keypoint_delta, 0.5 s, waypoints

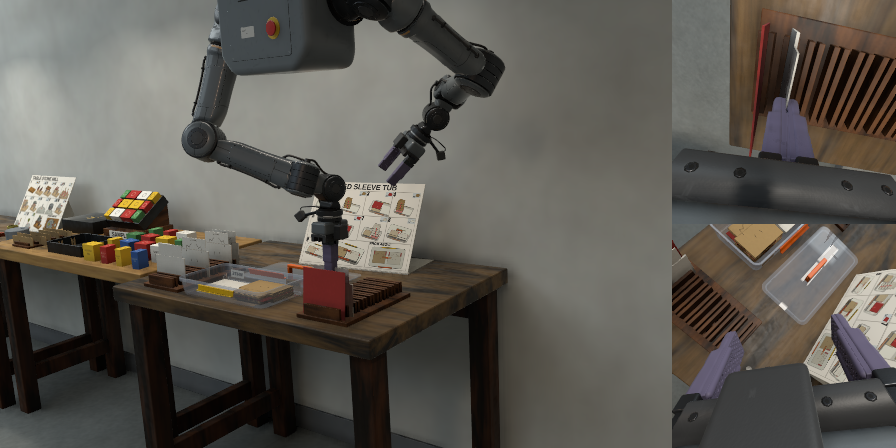R 134 257 2051, -66 74 14, -15 -32 94, 94. L -42 464 1811, -4 100 -5, 62 6 78, 0. Base. Camera 1398, -1 19 98, 100 6 0

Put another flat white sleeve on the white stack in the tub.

R500500500 L491450511499501501499501501 B500500500
